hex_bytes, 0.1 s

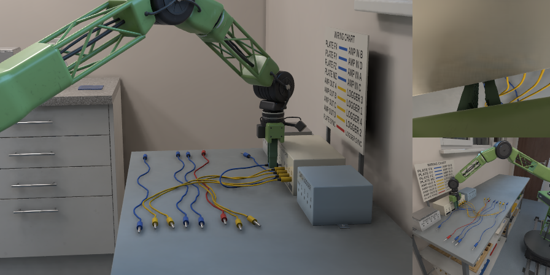R 185 506 1831, -1 100 -1, 7 0 -100, 13. Base. Camera 538, 0 22 98, 100 1 0

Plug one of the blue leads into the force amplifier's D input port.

8367FE7F9800800800FF9800800800
